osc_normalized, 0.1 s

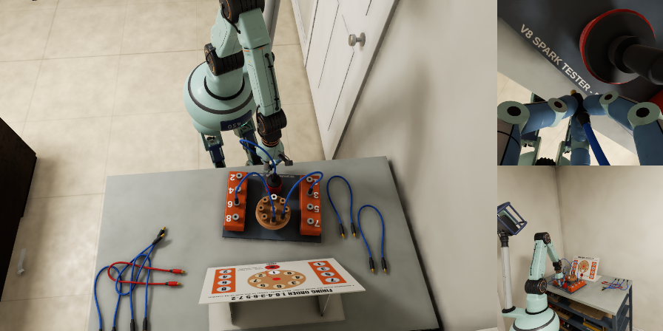R 364 -10 66, 8 -2 -100, -26 -97 -1, 7, tips 0 -11 144, 10 6 144, -10 6 144. Base. Camera 906 -359 1213, -44 21 -87, 44 90 0

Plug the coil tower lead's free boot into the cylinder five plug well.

[0.060, 0.087, 0.087, -0.016, 0.022, -0.019, 0.46, 0.000, 0.000, 0.000, 0.000, 0.000, 0.000, 0.000, 0.000, 0.000, 0.000, 0.000, 0.000]
